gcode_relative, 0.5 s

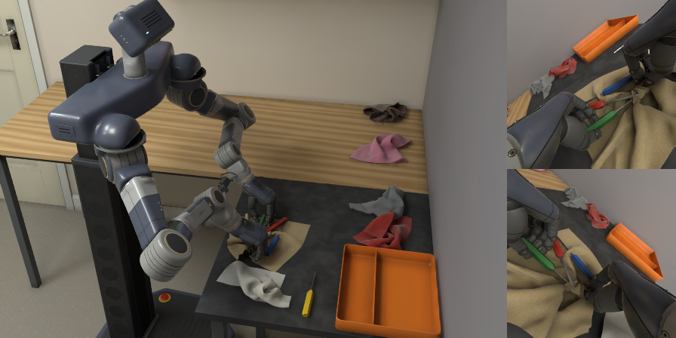R 377 -56 16, 1 9 -100, 96 26 3, 0, tips 20 45 123, 22 59 128, 7 45 123, -12 47 121, -28 49 109. L 359 89 17, 4 -11 -99, -100 4 -5, 11, tips 17 -33 125, 24 -59 126, 4 -58 125, -13 -57 122, -27 -55 109. Base. Camera 761 -1295 1129, -25 81 -54, 96 29 -1

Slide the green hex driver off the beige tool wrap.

T2 G91 G1 X0.2 Y7.7 Z3.8 A0.2 B-0.4 C0.4 S0.2
